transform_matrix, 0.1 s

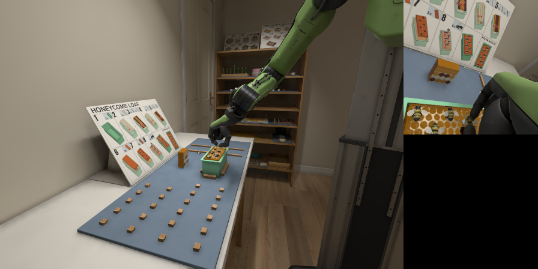R 244 -447 101, -4 -4 -100, -1 -100 4, 5, tips 18 32 107, 18 60 108, 7 44 68, -10 41 61. Base. Camera 761 38 330, -64 -73 -25, -75 66 -1
matrix: 0.999 -0.010 -0.035 0.244 -0.011 -0.999 -0.035 -0.447 -0.035 0.036 -0.999 0.101; gripper: 0.005; thumb: 0.018 0.032 0.107; index: 0.018 0.060 0.108; middle: 0.007 0.044 0.068; ring: -0.010 0.041 0.061
base: 0.000 0.000 0.000

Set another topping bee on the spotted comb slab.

matrix: 0.999 -0.006 -0.038 0.243 -0.007 -0.999 -0.032 -0.448 -0.038 0.033 -0.999 0.098; gripper: 0.002; thumb: 0.018 0.033 0.106; index: 0.018 0.058 0.107; middle: 0.006 0.044 0.068
